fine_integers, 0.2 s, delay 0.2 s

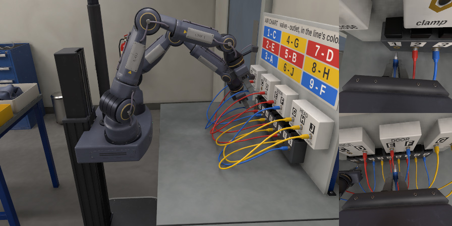R 607 -127 260, 50 0 -86, 0 -100 0, 14. L 675 112 83, 50 17 -85, 0 -98 -20, 14. Base. Camera 261 -1207 639, 1 92 -40, 100 -2 -3
60726,-12710,26016,30289,-41,8206,1355,67516,11153,8260,-28441,845,-7604,1356,0,0,0

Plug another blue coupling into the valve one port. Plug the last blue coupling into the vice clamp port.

60744,-12712,26006,30292,-43,8195,0,68802,11102,8276,-28326,956,-7879,0,5,-3,-1
